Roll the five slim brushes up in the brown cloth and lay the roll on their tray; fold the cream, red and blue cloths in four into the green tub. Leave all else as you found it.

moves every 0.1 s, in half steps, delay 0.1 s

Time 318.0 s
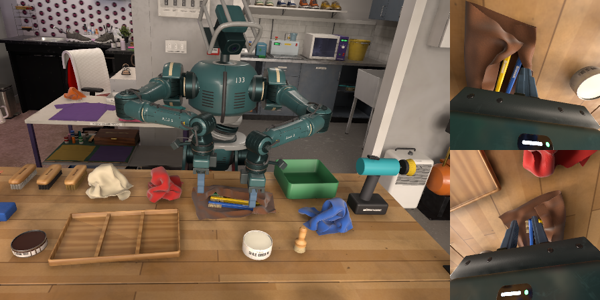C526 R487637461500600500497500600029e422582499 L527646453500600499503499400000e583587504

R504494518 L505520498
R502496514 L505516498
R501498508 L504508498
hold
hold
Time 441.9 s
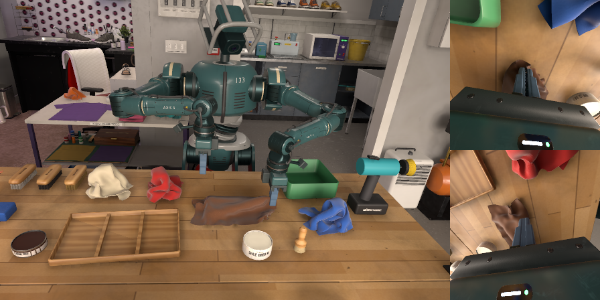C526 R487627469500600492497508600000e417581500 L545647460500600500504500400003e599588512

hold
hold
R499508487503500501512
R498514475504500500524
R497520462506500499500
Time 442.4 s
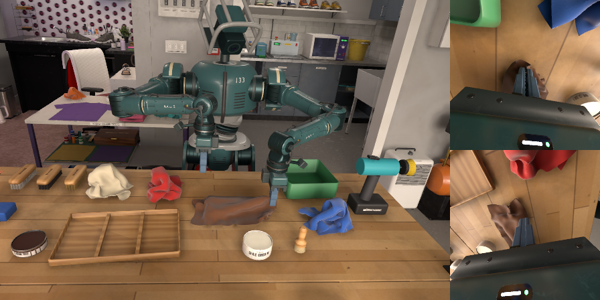C526 R487627470500600492497508600001e417581500 L545647460500600500504500400003e599588512

R494524457509500500526
R495528454509500500500
R495528454506500499520
R494526457504500500500
R497526462
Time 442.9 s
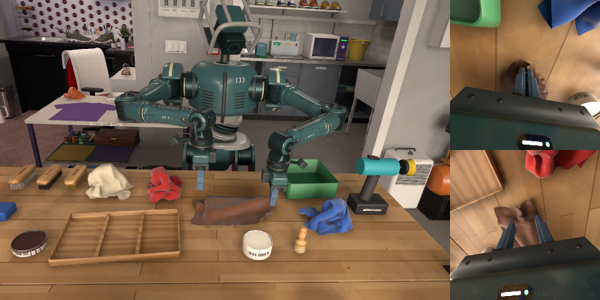C526 R486634458500600499497501600045e423585498 L545647460500600500504500400003e599588512

R497526469500500500500
R497524473
R498524475
R498526477
R497526477
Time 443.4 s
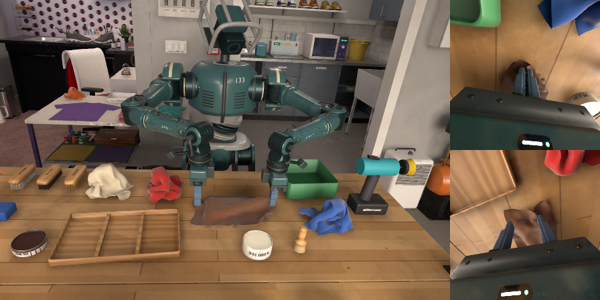C526 R485641449500600501496499600048e428588497 L545647460500600500504500400003e599588512

R497524479
R498520486
R498514490
R499508494
hold
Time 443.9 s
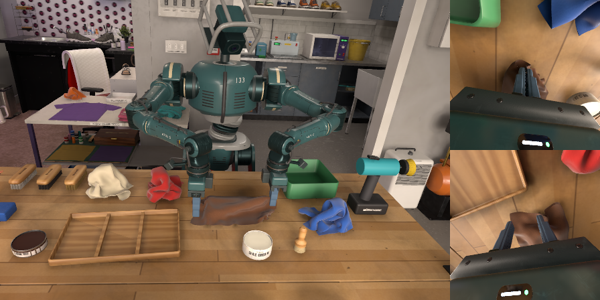C526 R485646444500600501497499600048e431590497 L545647460500600500504500400003e599588512

hold
hold
R500504500
R500508500
R500512500e500498500
R499514498
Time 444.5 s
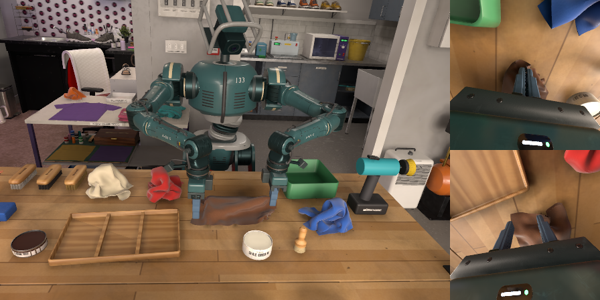C526 R485647444500600500497500600048e431591497 L545647460500600500504500400003e599588512

R499514498
R500516500
R500512500
R500508500
R500504500
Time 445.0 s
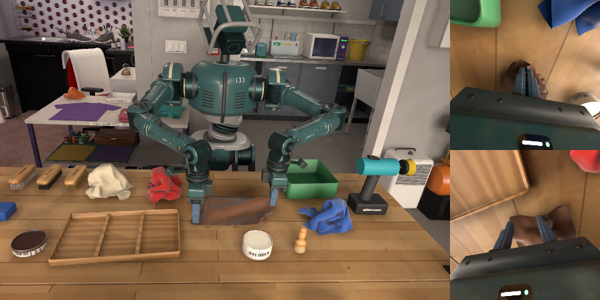C526 R485652444500600500497500600048e432592497 L545647460500600500504500400003e599588512

hold
hold
R500502500
R500506500
R500508500
R500508500
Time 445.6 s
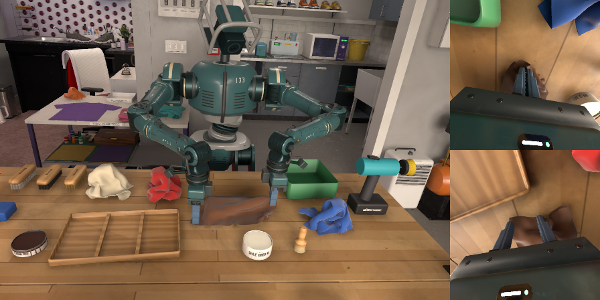C526 R485653444500600500497500600048e432592497 L545647460500600500504500400003e599588512

R500510500
R500512500
hold
hold
hold
hold
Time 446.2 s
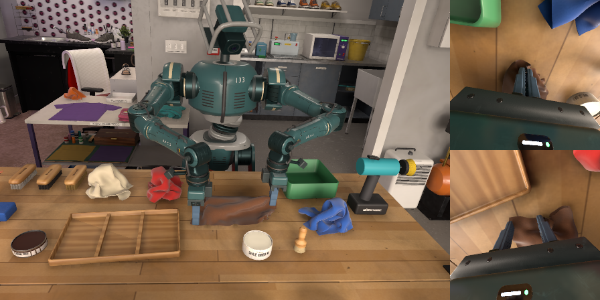C526 R485653444500600501496499600048e432593497 L545647460500600500504500400003e599588512

R500510500497500499496
R499510503
hold
hold
R500510500501500502496
hold
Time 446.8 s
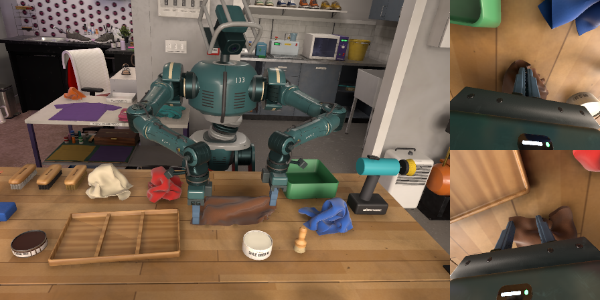C526 R485653444501600500496500600044e431593497 L545647460500600500504500400003e599588512

R500510500
hold
R498510501498500501496
hold
hold
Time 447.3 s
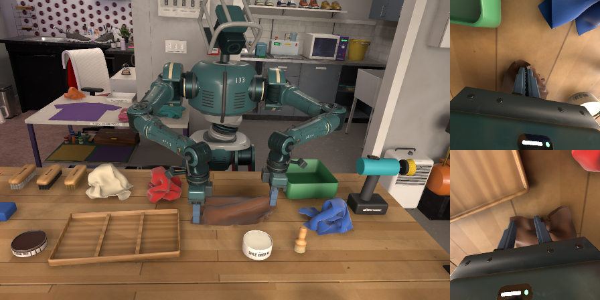C526 R485653445500600500496500600036e432593497 L545647460500600500504500400003e599588512

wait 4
R498512501
hold
hold
hold
R497510499
R498510501500500500496
hold
hold
hold
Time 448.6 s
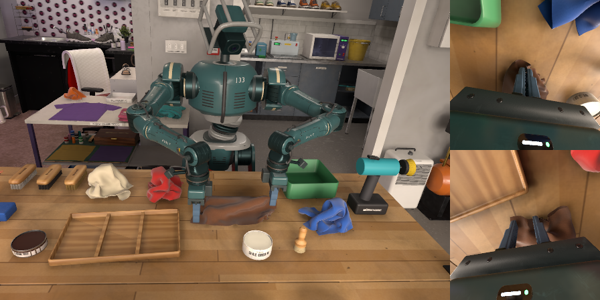C526 R485653445501600500496500600032e431593497 L545647460500600500504500400003e599588512

R498512501498500501496
hold
R498510501
hold
hold
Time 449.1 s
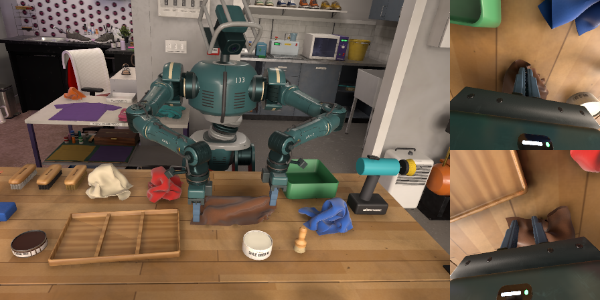C526 R485653445501600500496500600028e431593497 L545647460500600500504500400003e599588512

hold
R498510501501500502496
hold
hold
hold
hold
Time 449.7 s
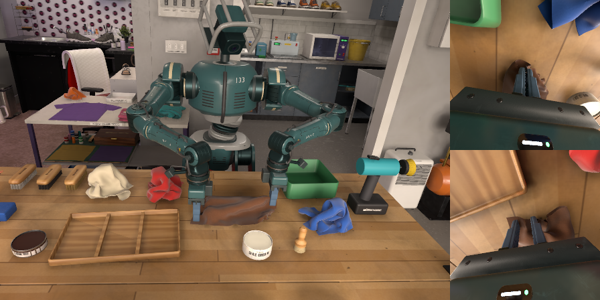C526 R485653445500600500496500600024e431593497 L545647460500600500504500400003e599588512

hold
hold
hold
R497512499
hold
R497510499
hold
hold
hold
hold
hold
hold
hold
hold
hold
hold
R497512499
hold
R497510499
hold
hold
hold
hold
hold
hold
hold
hold
hold
hold
R497512499
hold
R497510499
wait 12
R497512499
R498510501498500501496
hold
hold
R497512499500502500497
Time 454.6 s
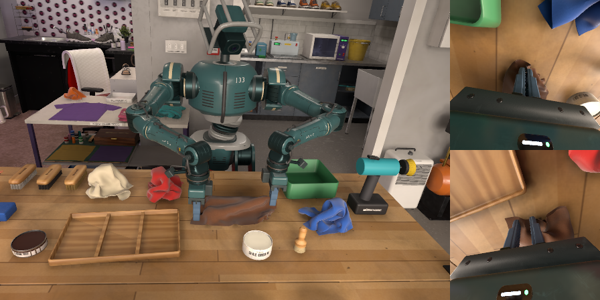C526 R485653446500600500496500600021e431593498 L545647460500600500504500400003e599588512

hold
R497510499
R497510499500500500497
hold
R497510499
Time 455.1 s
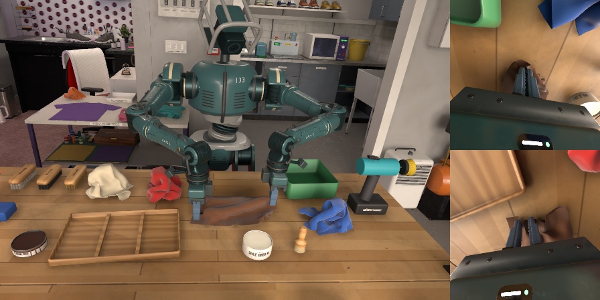C526 R485653446501600500497500600015e430593498 L545647460500600500504500400003e599588512

hold
R497510499499500503497
R498510501
hold
hold
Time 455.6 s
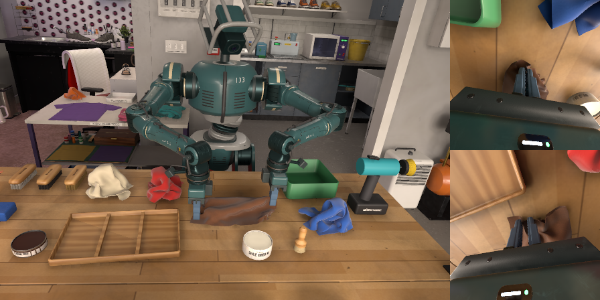C526 R485653446500600500496500600012e430593498 L545647460500600500504500400003e599588512

R498510501500500500497
R498510501500500500497
R498512501500500500497
hold
R497510499500500500504
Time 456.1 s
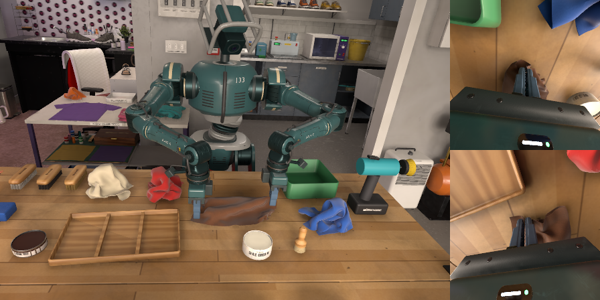C526 R485653446500600500496500600003e430593498 L545647460500600500504500400003e599588512

R496510502
R496510502501500502495
R497510503
hold
hold
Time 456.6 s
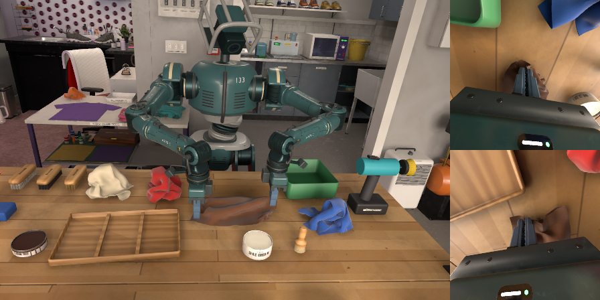C526 R485653446500600500496500600004e430593498 L545647460500600500504500400003e599588512

hold
R498512501
hold
hold
R496510502
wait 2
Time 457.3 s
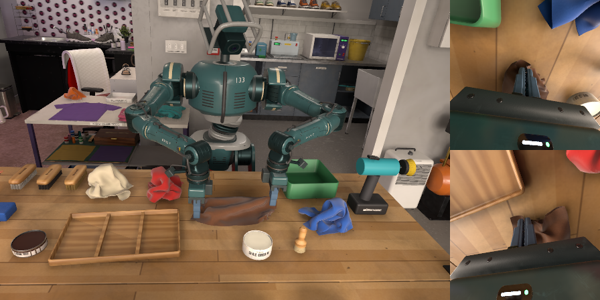C526 R485653446500600500496500600002e430593498 L545647460500600500504500400003e599588512

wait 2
R498498501
R499492503
R499482503500502500500
R499474503
R502470504
R502468504
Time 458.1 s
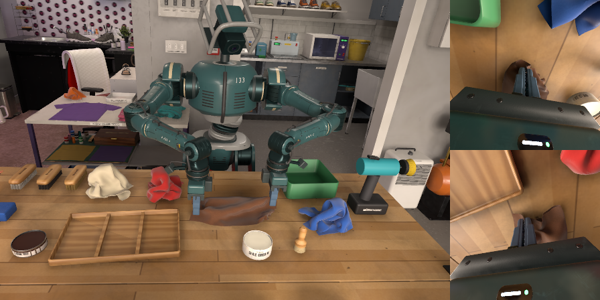C526 R485650447500600500497500600002e429592498 L545647460500600500504500400003e599588512

R501468506
R502470510
R502470514
R503470516
R503470521
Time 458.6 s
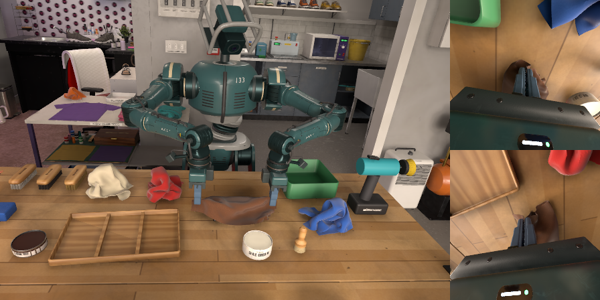C526 R485642449500600500497500600002e427588498 L545647460500600500504500400003e599588512

R503472523
R503474523
R503476523
R502480525
R503482527500500500500
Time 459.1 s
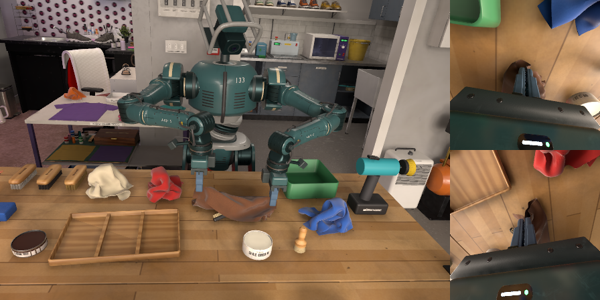C526 R486633455500600500497500600002e424585498 L545647460500600500504500400003e599588512

R504484529498500501500e485490505
R503486531496500500500e482484504
R504486533494500501500e483490505 Le500504500
R504486533496500500500
R502488530496500500500
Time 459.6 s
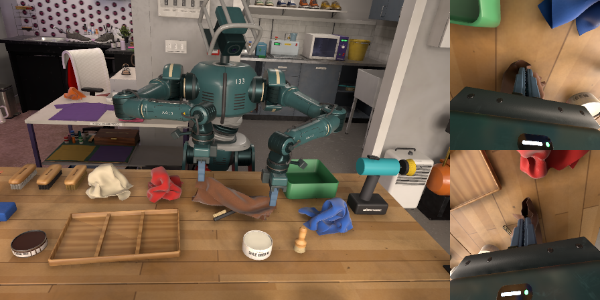C526 R487629463500600496497504600002e420583499 L545647460500600500504500400003e599589512

R501492528496500500500
R503492523496500500500
R504494518
R500496511498500501500
R499498503
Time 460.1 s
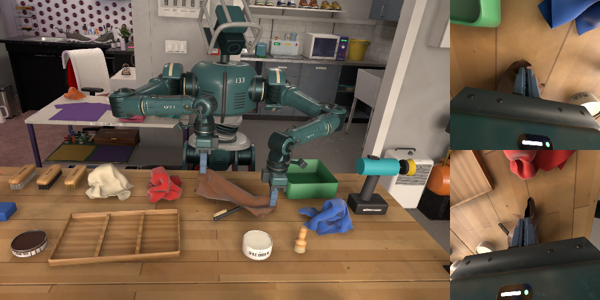C526 R487627470500600492497508600002e417582500 L545647460500600500504500400003e599588512

hold
hold
hold
hold
hold
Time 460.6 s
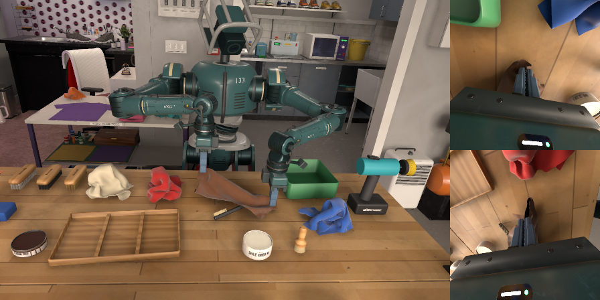C526 R487626471500600492497508600002e417582500 L545647460500600500504500400003e599588512

R498504501
R496510500
R494514501
R494516501502500499500
R492518501
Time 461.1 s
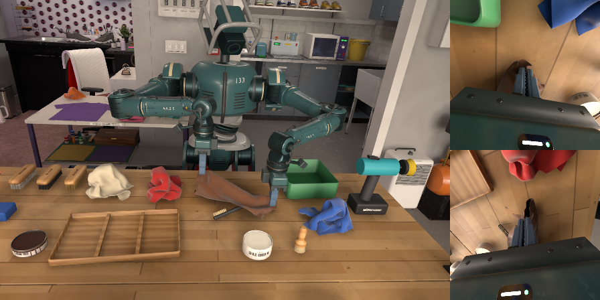C526 R487629471500600492497508600002e416583500 L545647460500600500504500400003e599588512

R492518501503500501500
R492518501503500501500
R494516501
R494516501502500499500
R494514501
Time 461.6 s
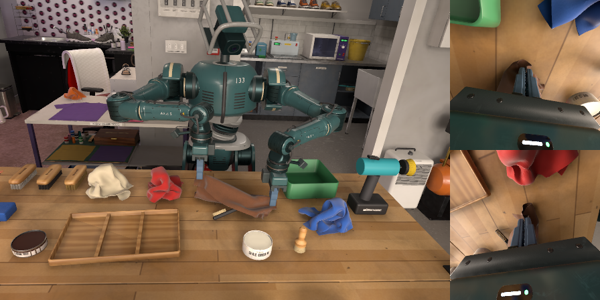C526 R485633471500600494497506600002e415585501 L545647460500600500504500400003e599588512

R494510496503500501500
R495508493504500500500
R497508488504500500500
R498508486504500500500
R497506484504500500500
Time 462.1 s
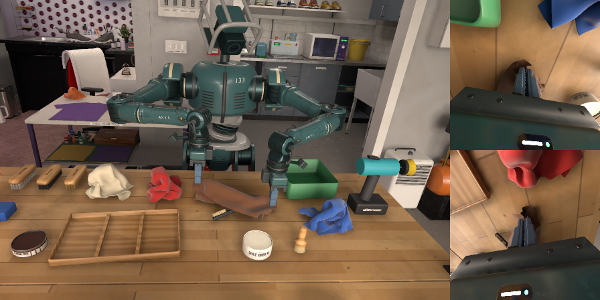C526 R483636469500600497497503600002e415587501 L545647460500600500504500400003e599588512

R498506481504500500500
R498506481
R498508481
R499510483
R497510484
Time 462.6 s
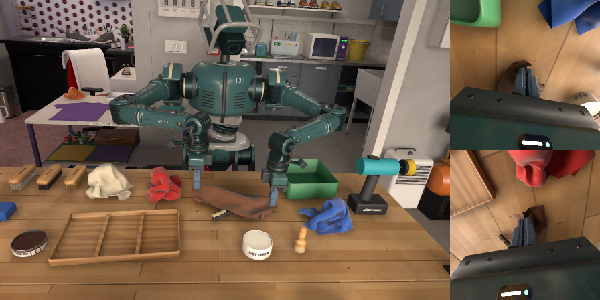C526 R483638464500600500497500600002e417588500 L545647460500600500504500400003e599588512

R497510484
R499512483
R499514483
R498514486
R499514487
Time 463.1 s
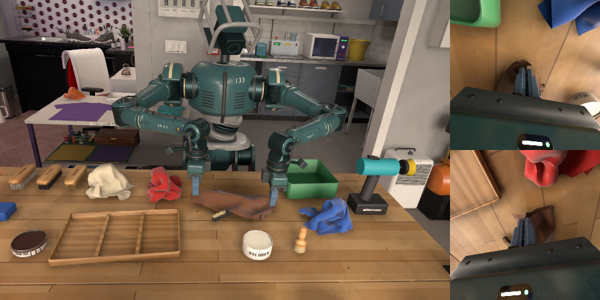C526 R482642460500600500497500600002e419589500 L545647460500600500504500400003e599588512

R500514489
R500514491
R501514493
R501514493
R499514494
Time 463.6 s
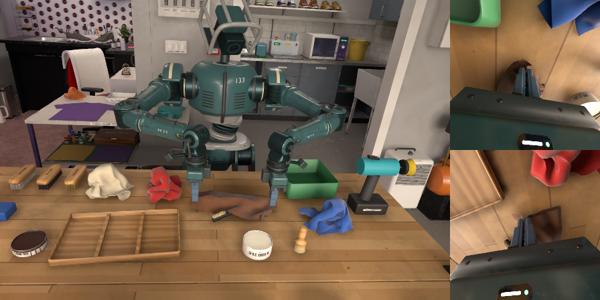C526 R482645457500600500497500600002e420591500 L545647460500600500504500400003e599588512

R499516494e504498498
R500516496
R500512496
R498512496
R499512498
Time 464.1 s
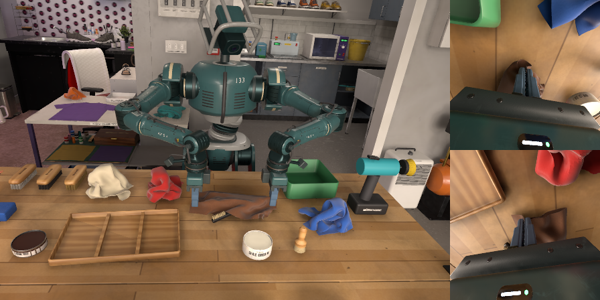C526 R483649456500600500497500600002e421592500 L545647460500600500504500400003e599588512

R499510498
hold
hold
hold
R500500500501500502510
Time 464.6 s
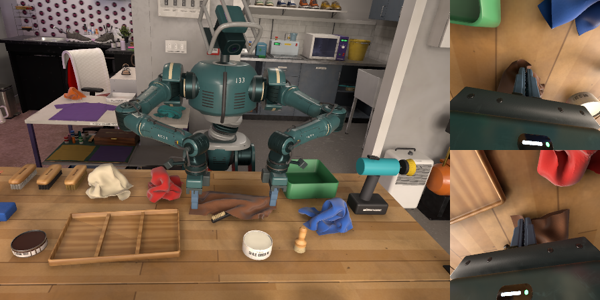C526 R482651455500600500497500600002e421593500 L545647460500600500504500400003e599588512

R500500500501500502506
hold
hold
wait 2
R500498500500500500507
hold
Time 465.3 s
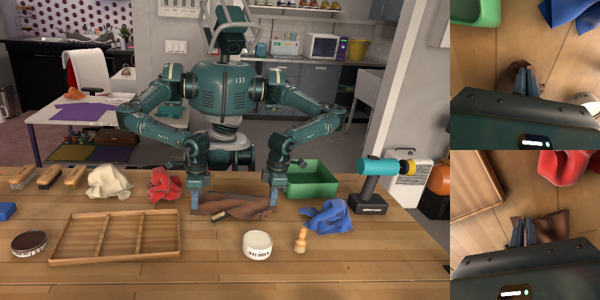C526 R482651455499600500497500600006e422593499 L545647460500600500504500400003e599588512

hold
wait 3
R500500500500500500506
hold
hold
hold
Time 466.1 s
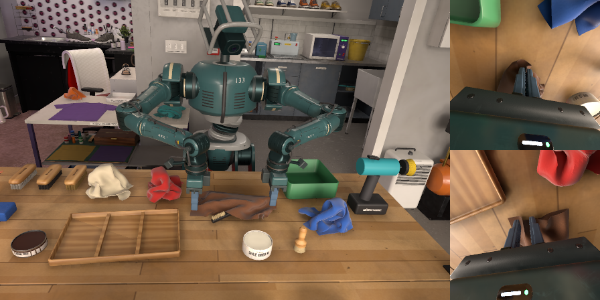C526 R482651455499600500497500600019e422592499 L545647460500600500504500400003e599588512

R500498500500500500507
hold
hold
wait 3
R497500497
R493500494500500500503
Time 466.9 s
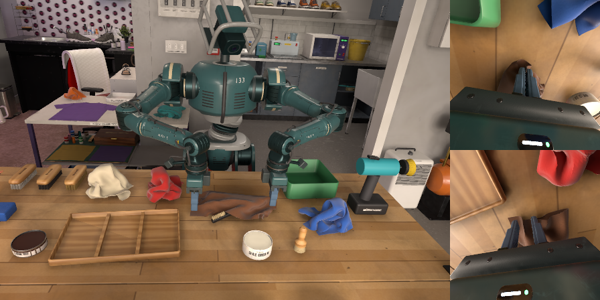C526 R482650455499600500497500600026e422592499 L545647460500600500504500400003e599588512

R492502492
R492502492
R496506495
R499508498
R501510502
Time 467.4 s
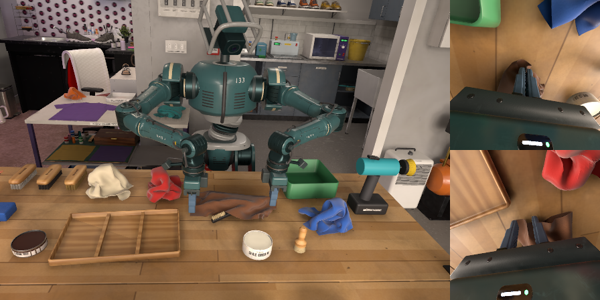C526 R481651454499600500497500600029e421593500 L545647460500600500504500400003e599588512

R501508502
R500504500
hold
hold
R500500500500500500490
R500500500500500500490
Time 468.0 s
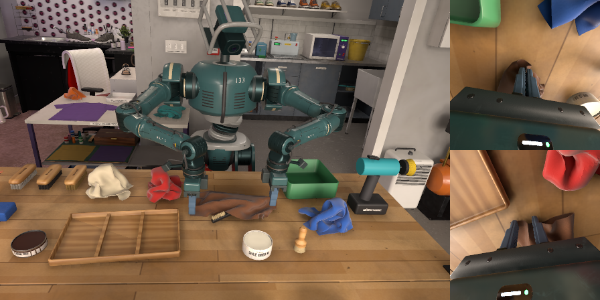C526 R481653454499600500497500600029e422593500 L545647460500600500504500400003e599588512

R500500500500500500475
hold
hold
hold
hold
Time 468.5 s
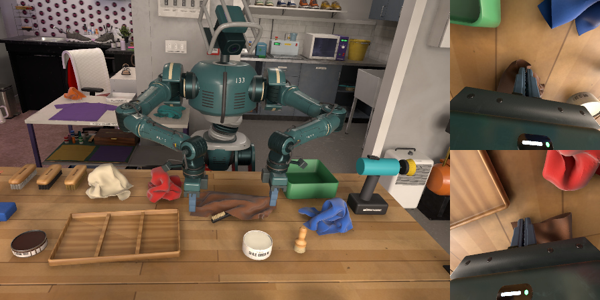C526 R481653454499600500497500600002e422593500 L545647460500600500504500400003e599588512

hold
hold
R501494502
R502488504
R501482506
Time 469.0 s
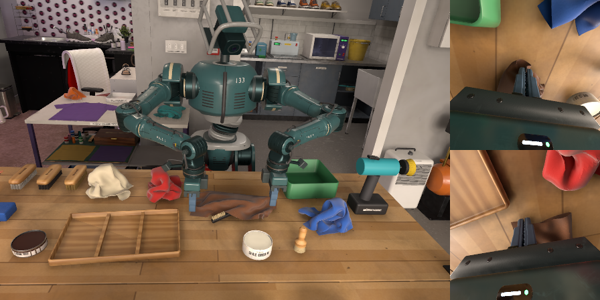C526 R481652454499600500497500600002e421593500 L545647460500600500504500400003e599588512

R501480506
R501478506
R502480505
R502482504
R502486504
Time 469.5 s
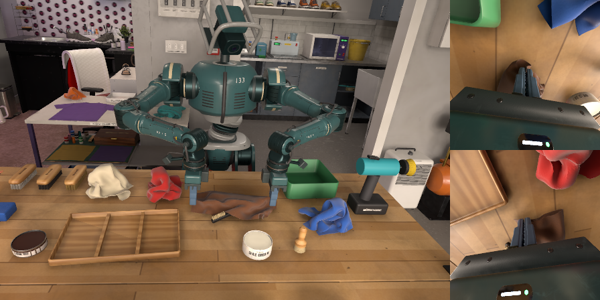C526 R481647455499600500497500600002e420591500 L545647460500600500504500400003e599588512

hold
R501498502
hold
R500500500
R500500500
R502492504
R502484510
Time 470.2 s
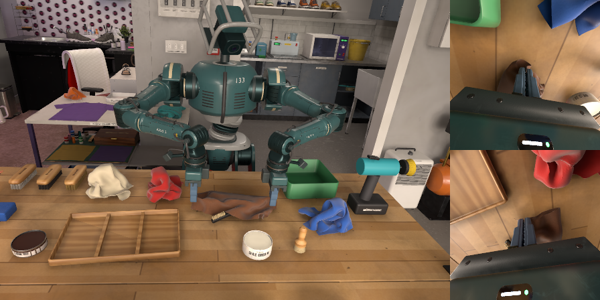C526 R481645456499600500497500600002e420590500 L545647460500600500504500400003e599588512

R503476516
R504472518
R506470519
R506472519
R505476522
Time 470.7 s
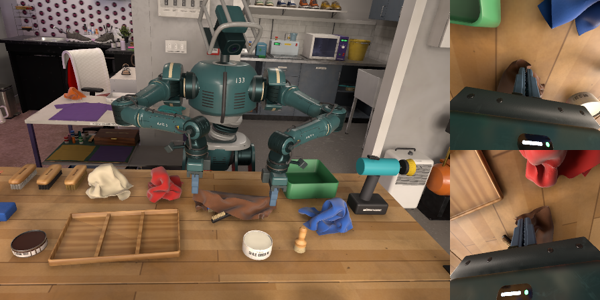C526 R482639460499600500497500600002e419588500 L545647460500600500504500400003e599588512

R505480522502500499500
R506484524
R507488525
R508490529e495492502
R510492533e494490501
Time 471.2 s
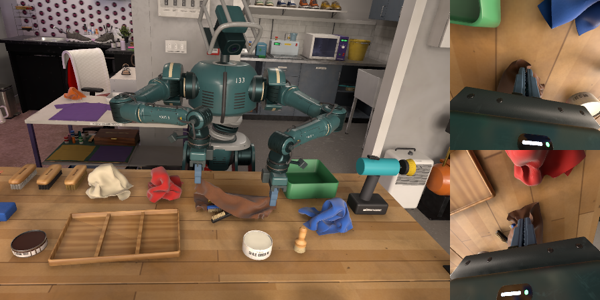C526 R484633466500600500497500600002e417586500 L545647460500600500504500400003e599588512

R510494533
R510494533
R511490530
R508494529
R508496523
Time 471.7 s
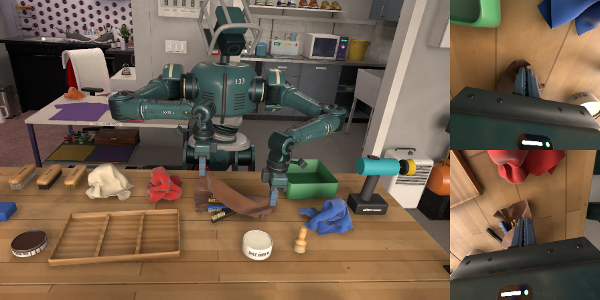C526 R487631475500600500497500600002e416585500 L545647460500600500504500400003e599589512

R505498517
hold
hold
R500500500
hold
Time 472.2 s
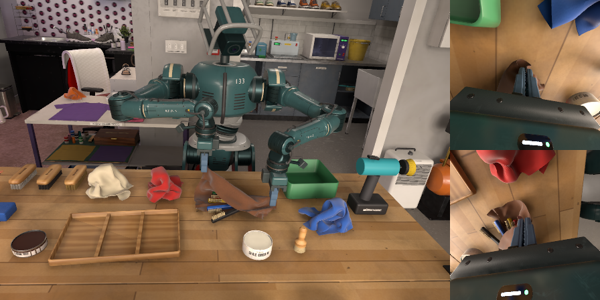C526 R488631479500600501497499600002e416585500 L545647460500600500504500400003e599589512

hold
hold
hold
hold
hold
hold
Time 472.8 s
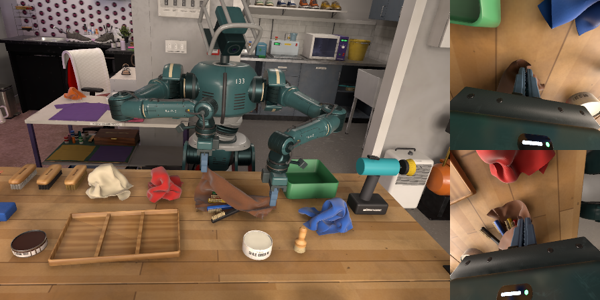C526 R488631479500600501497499600002e416585500 L545647460500600500504500400003e599589512

hold
hold
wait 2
R503504507
R505508517
R509510525
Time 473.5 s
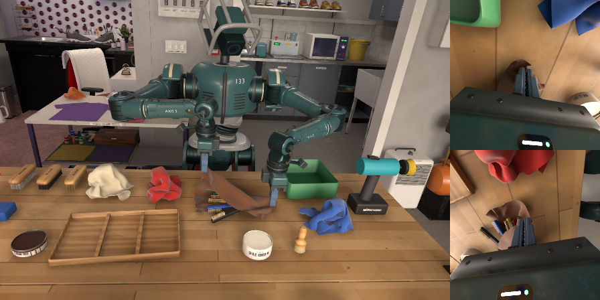C526 R488631480500600501497499600002e416585500 L545647460500600500504500400003e599589512

R510512528
R511516530e503502501
R511518530
R510518528
R509520525500500500500
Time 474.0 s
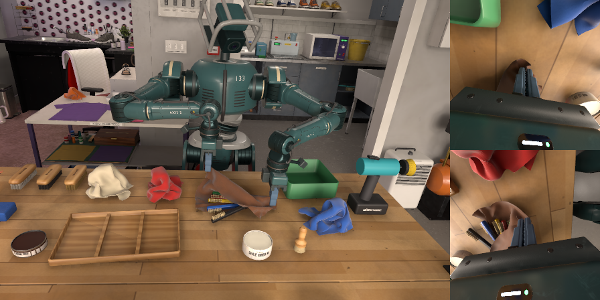C526 R491635488500600501497499600002e417586500 L545647460500600500504500400003e598587512

R506518519
R505522517
R505526515
R504528514
R503530512
